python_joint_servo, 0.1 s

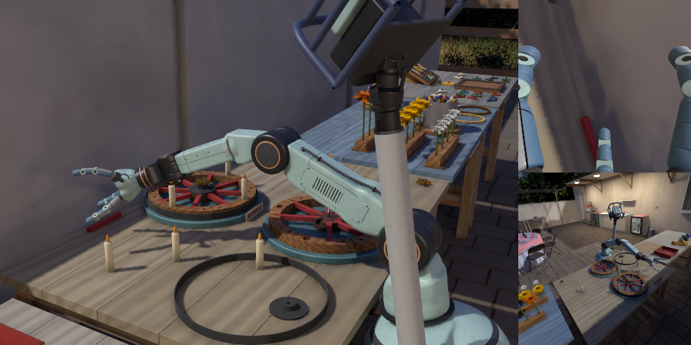R joints 2 49 54 87 34 -36, 828 115 143, 77 53 -36, 64 -66 39, 142, tips 0 -82 147, 70 41 146, -70 40 146. Torso joints 158. Base. Camera -299 1152 753, 46 -82 -34, -87 -49 1
arm.servo_j([0.029, 0.849, 0.940, 1.523, 0.590, -0.629])
arm.gripper.move(0.142)
arm.move_thumb(0.000, -0.082, 0.147)
arm.move_index(0.070, 0.041, 0.146)
arm.move_middle(-0.070, 0.040, 0.146)
torso.move(0.158)
base.move(0.000, 0.000, 0.000)

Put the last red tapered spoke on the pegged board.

arm.servo_j([0.063, 0.895, 0.915, 1.763, 0.562, -0.577])
arm.move_thumb(0.000, -0.081, 0.147)
arm.move_index(0.070, 0.040, 0.147)
